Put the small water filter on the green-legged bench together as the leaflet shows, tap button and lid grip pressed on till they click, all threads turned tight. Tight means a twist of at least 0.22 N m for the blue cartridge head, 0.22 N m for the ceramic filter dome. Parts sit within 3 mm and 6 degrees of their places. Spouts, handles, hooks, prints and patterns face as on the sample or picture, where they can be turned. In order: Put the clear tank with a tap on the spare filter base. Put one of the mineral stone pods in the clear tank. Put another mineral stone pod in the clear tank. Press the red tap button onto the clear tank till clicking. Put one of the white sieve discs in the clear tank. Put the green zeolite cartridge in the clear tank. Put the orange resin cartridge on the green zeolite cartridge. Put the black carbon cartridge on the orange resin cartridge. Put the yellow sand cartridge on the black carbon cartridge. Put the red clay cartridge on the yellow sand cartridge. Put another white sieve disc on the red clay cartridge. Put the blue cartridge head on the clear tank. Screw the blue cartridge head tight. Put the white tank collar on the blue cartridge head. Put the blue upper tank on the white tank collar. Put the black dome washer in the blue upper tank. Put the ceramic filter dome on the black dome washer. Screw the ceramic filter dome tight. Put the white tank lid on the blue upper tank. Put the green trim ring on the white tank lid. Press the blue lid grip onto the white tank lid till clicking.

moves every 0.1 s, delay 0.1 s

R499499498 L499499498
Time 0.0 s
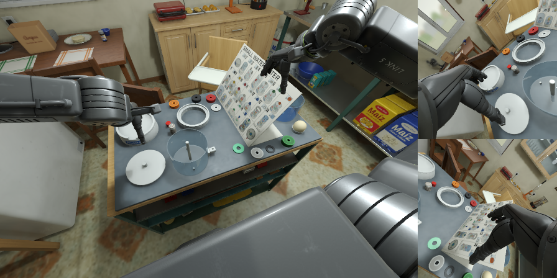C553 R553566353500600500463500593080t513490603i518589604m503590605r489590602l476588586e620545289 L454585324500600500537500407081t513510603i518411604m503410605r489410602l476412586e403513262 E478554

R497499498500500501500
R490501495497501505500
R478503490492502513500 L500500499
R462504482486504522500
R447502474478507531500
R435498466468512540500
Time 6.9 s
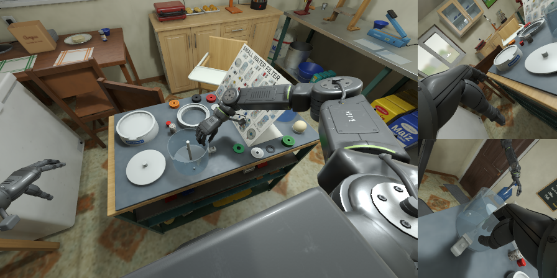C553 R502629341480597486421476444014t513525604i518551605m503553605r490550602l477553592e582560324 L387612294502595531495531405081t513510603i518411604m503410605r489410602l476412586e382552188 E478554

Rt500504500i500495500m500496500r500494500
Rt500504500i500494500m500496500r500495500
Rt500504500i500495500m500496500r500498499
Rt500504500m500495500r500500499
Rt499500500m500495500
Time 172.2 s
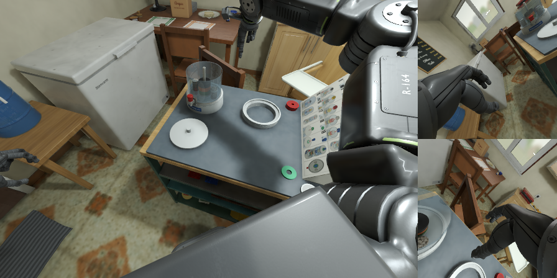C553 R538565405499600500514500599071t512497605i520582605m506581605r492534555l482533550e582526322 L386591293501595531496531405040t513487604i520434605m505435605r492466556l482468550e384552183 E478554

R574472501500505500500e525497485
R570473501500505500500e520498487
R564476501500504500500
R552480501500503499500
R539485500500502499500
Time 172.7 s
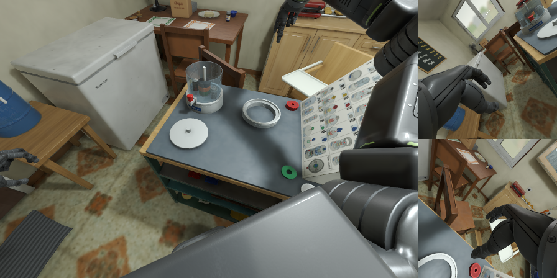C553 R570553406499600500521500598071t512497605i520582605m506581605r492534555l482533550e593525315 L386591293501595531496531405040t513487604i520434605m505435605r492466556l482468550e384552183 E478554

R525490499500502499500
R513494499
hold
hold
hold
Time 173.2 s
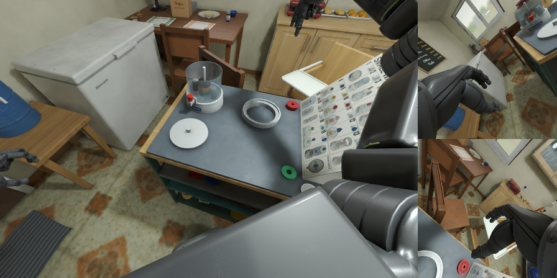C553 R581549407500600500523500597071t512497605i520582605m506581605r492534555l482533550e595525314 L386591293501595531496531405040t513487604i520434605m505435605r492466556l482468550e384552183 E478554

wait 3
R499500499
hold
hold
R500499498
hold
hold
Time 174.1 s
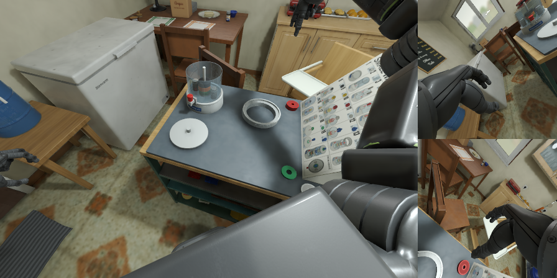C553 R580549407500600500523500597071t512497605i520582605m506581605r492534555l482533550e595525314 L386591293501595531496531405040t513487604i520434605m505435605r492466556l482468550e384552183 E478554

B499497496
B495488484
B489475467
B484464452
B480456442
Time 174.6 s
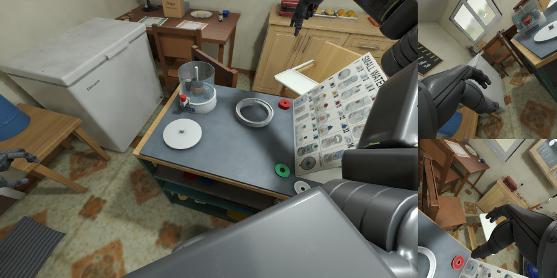C553 R581548406501600500523500597071t512497605i520582605m506581605r492534555l482533550e598525313 L387592293502595531496531405040t513487604i520434605m505435605r492466556l482468550e387552183 E478554

B478452436
B478452435
B480456440
B483463450
B488473464
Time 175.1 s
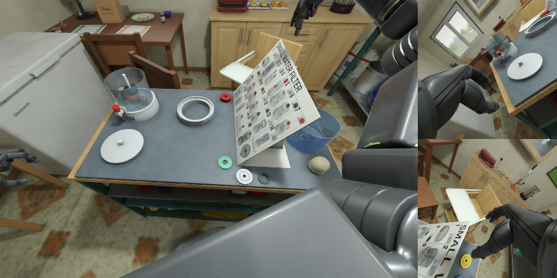C554 R580549406500600500523500597071t512497605i520582605m506581605r492534555l482533550e594525313 L385591292501595531496531405040t513487604i520434605m505435605r492466556l482468550e383552182 E478554

B494486480
hold
hold
hold
hold
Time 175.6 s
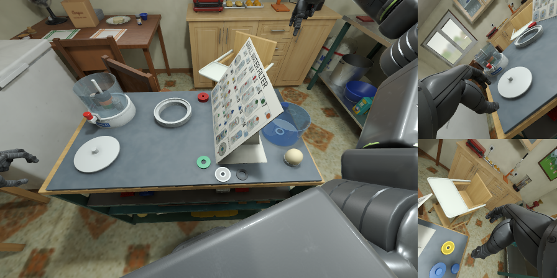C553 R579549407500600500523500597071t512497605i520582605m506581605r492534555l482533550e594525314 L385592293501595531496531405040t513487604i520434605m505435605r492466556l482468550e384552183 E478554

hold
hold
hold
hold
R505510497
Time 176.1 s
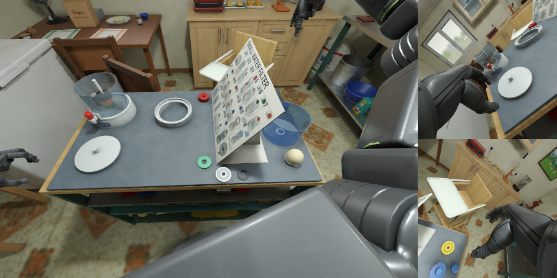C553 R580549407500600500523500597071t512497605i520582605m506581605r492534555l482533550e594525314 L386591293501595531496531405040t513487604i520434605m505435605r492466556l482468550e384552183 E478554

R514524496
R522543495
R525558494
R521570495
R514577496e515526492
